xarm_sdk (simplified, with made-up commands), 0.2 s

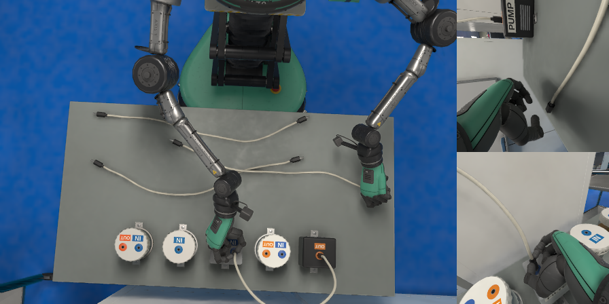R 747 -22 115, 52 51 -68, 70 -72 0, 3, tips 19 34 106, 18 58 107, 7 45 62, -10 44 56, -22 42 51. L 553 402 44, 23 69 -68, -95 31 0, 14, tips 17 -26 106, 17 -67 108, 6 -43 74, -10 -40 66, -22 -39 60. Base. Camera 676 -68 1474, -15 1 -99, -5 100 2
right.set_servo_cartesian([746.5, -22.1, 114.8, 180.0, -47.1, 44.3])
right.set_gripper_position(24)
right.move_thumb(18.9, 33.8, 106.4)
right.move_index(18.4, 58.2, 107.5)
right.move_middle(6.7, 44.8, 62.2)
right.move_ring(-10.4, 43.6, 55.9)
right.move_little(-22.5, 42.1, 50.8)
left.set_servo_cartesian([553.3, 402.0, 43.8, 179.9, 46.8, -108.4])
left.set_gripper_position(123)
left.move_thumb(17.5, -26.5, 106.4)
left.move_index(17.2, -67.4, 107.7)
left.move_middle(6.3, -43.2, 74.4)
left.move_ring(-10.1, -40.5, 66.2)
left.move_little(-21.5, -39.1, 59.7)
base.move(0.0, 0.0, 0.0)

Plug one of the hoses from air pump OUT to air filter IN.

right.set_servo_cartesian([744.7, -22.1, 108.3, 180.1, -46.9, 44.1])
right.set_gripper_position(3)
right.move_thumb(20.1, 55.3, 92.7)
right.move_index(23.4, 37.7, 93.1)
right.move_middle(6.6, 44.8, 62.3)
right.move_ring(-10.4, 43.7, 55.8)
right.move_little(-22.1, 42.1, 51.0)
left.set_servo_cartesian([553.7, 402.1, 43.5, 179.8, 46.8, -108.5])
left.set_gripper_position(126)
left.move_thumb(17.6, -26.4, 106.5)
left.move_index(17.5, -67.5, 108.3)
left.move_middle(6.3, -43.3, 73.9)
left.move_ring(-10.1, -40.6, 66.2)
left.move_little(-21.3, -39.2, 59.8)
base.move(0.0, 0.1, 0.0)
